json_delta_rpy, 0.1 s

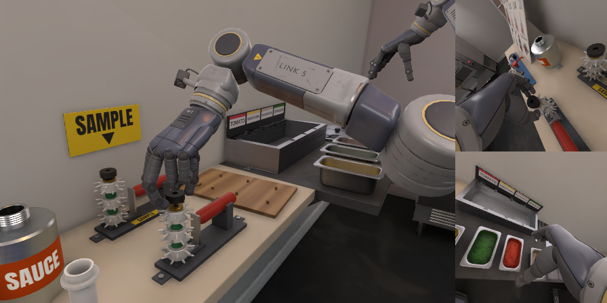R 485 -94 1098, 0 0 -100, 100 0 0, 96, tips 15 -12 123, 21 106 124, 4 106 125, -13 107 122, -28 104 102. L 439 678 932, 1 0 -100, 16 -99 0, 38, tips 15 -20 125, 24 -74 126, 6 -74 126, -10 -40 66, -21 -39 59. Base. Camera 60 867 1133, 75 -58 -30, -61 -79 2

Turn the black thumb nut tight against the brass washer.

{"left": {"position": {"x": 0.0, "y": -0.4, "z": 0.3}, "rotation": {"roll": 0.1, "pitch": 0.0, "yaw": 6.4}, "grip": 0.28}}
